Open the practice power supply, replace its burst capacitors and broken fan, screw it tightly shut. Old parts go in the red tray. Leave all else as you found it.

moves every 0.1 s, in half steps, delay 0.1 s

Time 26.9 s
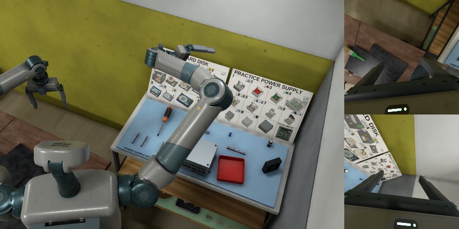C551 R550763535584541534544410501128e551722449 L366823518500600500599500512128e305768460

R478534425514514549500e531484448
R475532427514514549500e529482444
R473532427514512549500e536490441
R473532427512512549500e537490435
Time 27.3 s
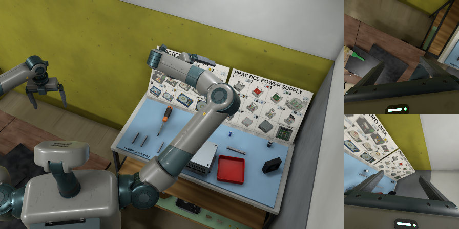C551 R546768524574559533565425490128e557720440 L366823518500600500599500512128e305768460

R473532427512512549500e543502436
R473530427512512549500
R471530428514512549500
R471530428514512549500
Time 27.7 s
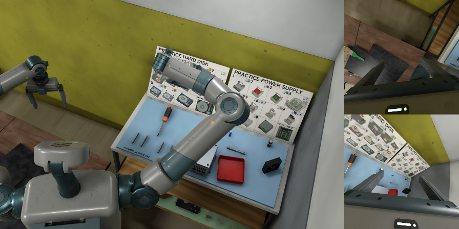C551 R542774513558574534581445481128e565722429 L366823518500600500599500512128e305768460

R471530428514512549500
R471528428512512549500
R471528428512512549500
R471526430512512549500
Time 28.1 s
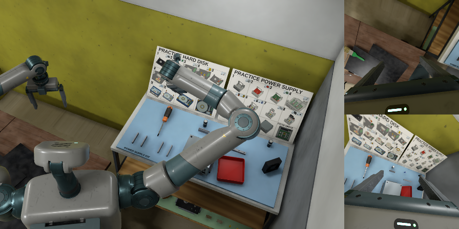C551 R538778502539584537591470472128e576732420 L366823518500600500599500512128e305768460

R471526430512512549500
R471526430512512549500
R471526430513512547500
R470524432513512547500
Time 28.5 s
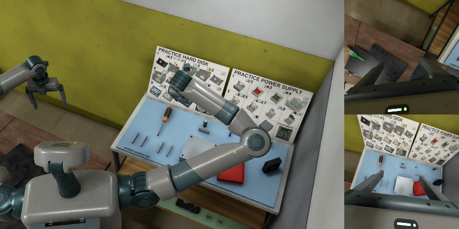C551 R534783492519589542593497464128e586748411 L366823518500600500599500512128e305768460

R470522436513512545500
R474516447510510538500
R480512458507508530500
R488506474
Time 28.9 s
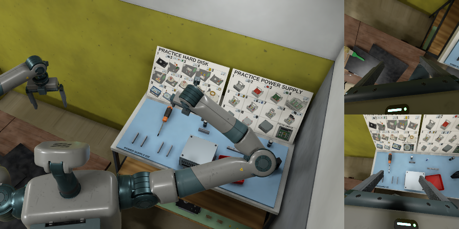C551 R529786483501588548589521459128e591767407 L366823518500600500599500512128e305768460

hold
hold
hold
hold
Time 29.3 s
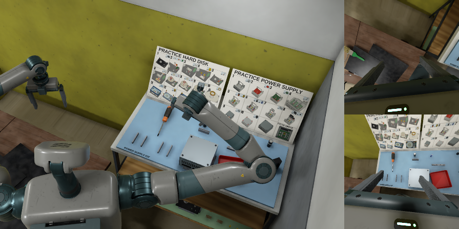C551 R528787480497587549587526458128e592770407 L366823518500600500599500512128e305768460

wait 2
R498500498
R498502498500502502500
R498506498499502504500
R498510498499504506500
R498514498497504506500
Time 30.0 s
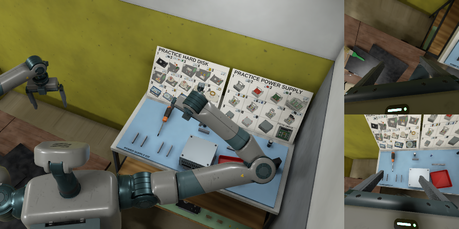C551 R529788481496587548586527458128e592772407 L366823518500600500599500512128e305768460

R498516498497506508500
R496520497494508509500
R496524499494508511500
R494528501494508511500
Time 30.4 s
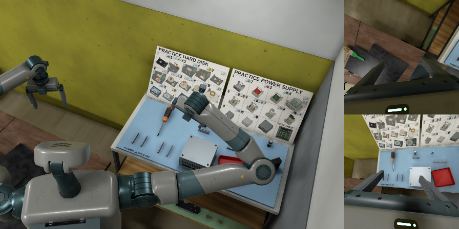C551 R528791481494588547584530454128e592775407 L366823518500600500599500512128e305768460

R492530501494510513500
R490532500492510513500
R486534502492510515500e499526506 Le502502500
R483538503491510517500e500532510
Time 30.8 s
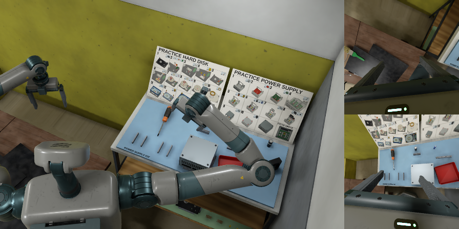C551 R527796481490589544579534449128e592778407 L366823518500600500599500512128e305768460

R479540505491510517500e499536516
R473544506489510518500e497536520
R469544505487510518500e496536522
R465544506487508518500e494532523
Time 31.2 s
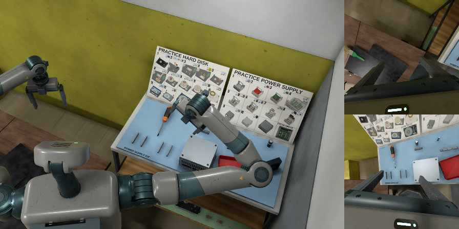C551 R525803482484591539573538443128e592785409 L366823518500600500599500512128e305768460

R461546506487508518500e492534527
R456546507487508516500e491532531
R450546506485508516500e488530539
R446544505485506516500e485530542
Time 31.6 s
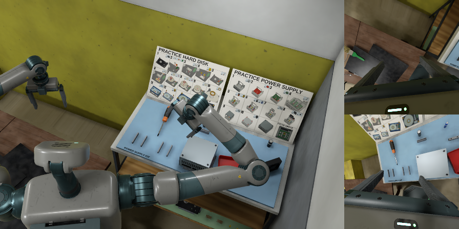C551 R519810484477591534566540436128e590790414 L366823518500600500599500512128e305768460

R442544505486506514500e485528544
R438542506484504514500e481528552
R436540506484504512500e481526554
R432538505484502510500e478522559
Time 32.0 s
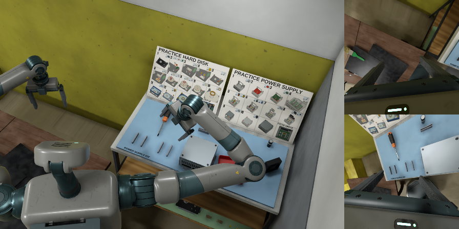C551 R510817485471592526561539431128e588794421 L366823518500600500599500512128e305768460

R433536503485502508500e476518561
R431534503485502506500e473510565
R431532501485502504500e474504563
R433532499486502502500e472498562
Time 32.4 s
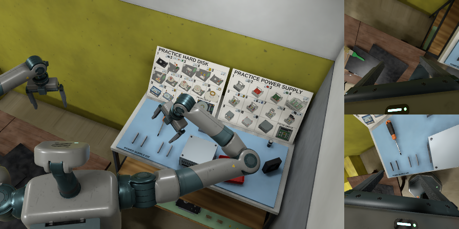C551 R500823486467593519558535427128e584795430 L366823518500600500599500512128e305768460

R438530498486502500500e472492560
R440528494484502497500e469488564
R444526495487502496500e470480560
R448524494487502494500e468472560
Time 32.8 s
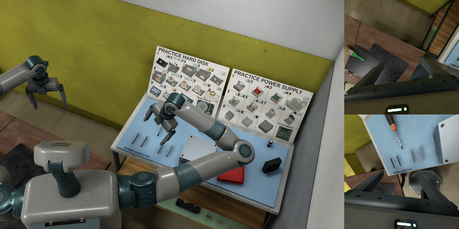C551 R490829486468594511558529423128e580794440 L366823518500600500599500512128e305768460

R456524495489502492500e467466555
R462524494489502490500e469464552
R469522493490504488500e467464551
R473520494492504487500e470458548
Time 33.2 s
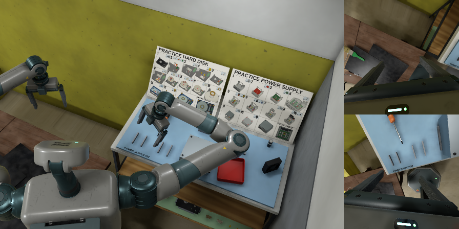C551 R483833486472596505558521421128e575788448 L366823518500600500599500512128e305768460

R479518493492506487500e473456542
R485516493494506485500e474454538 Le504502503
R491514494494506485500e474454534 Le504500503
R497514495496506485500e473452530
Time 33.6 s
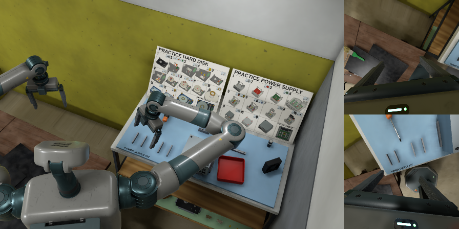C551 R480836485480598502557513419128e571781454 L366823518500600500599500512128e305768460

R500512498496506485500e475452526
R504512499496508485500e476456524
R508510499498508486500e481460519
R510508500498508486500e479462519
